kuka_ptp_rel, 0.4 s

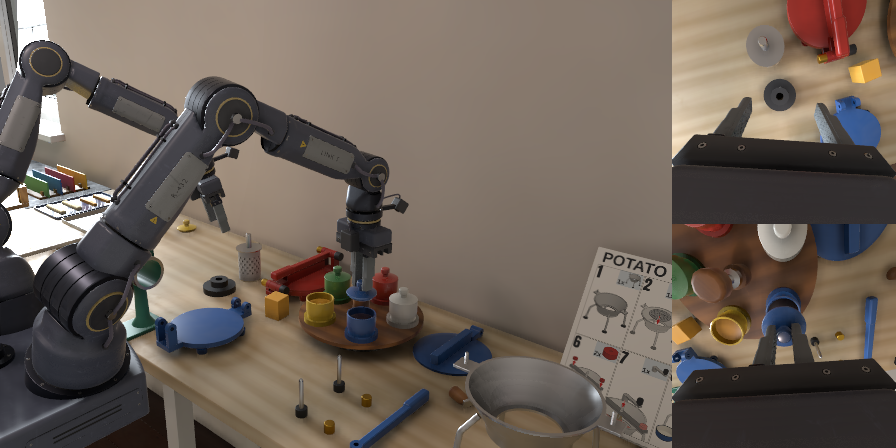R joints -4 40 -26 73 -4 64 -4, 551 -343 161, 0 0 -100, -17 -99 0, 18. L joints -14 35 3 91 -27 47 11, 547 97 182, 24 -9 -97, -34 -94 0, 80. Torso joints 542. Base. Camera -332 -1048 687, 71 62 -34, 66 -75 1

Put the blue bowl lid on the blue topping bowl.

R: PTP_REL {A1 1.30, A2 2.53, A3 0.50, A4 0.92, A5 0.50, A6 -3.59, A7 -0.17}
R: GRIP(10.5)
